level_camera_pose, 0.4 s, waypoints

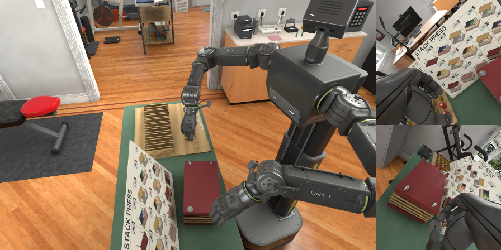R 7 748 729, 4 100 0, -20 0 -98, 10, tips 15 23 91, 15 53 92, 5 38 54, -9 35 48, -18 35 44. L 96 655 322, 0 100 0, 98 0 19, 34, tips 12 -16 104, 17 -62 106, 4 -62 105, -11 -63 102, -23 -65 92. Base. Camera 922, -1 68 74, 100 2 0
R502687432504600500480500402010t500500500i500500500m500500500r500500500l500500500 L524664330500600500598500519034t500500500i500500500m500500500r500500500l500500500 B500500500

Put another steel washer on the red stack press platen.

R499693411504600499482499402000t499503499i501494497
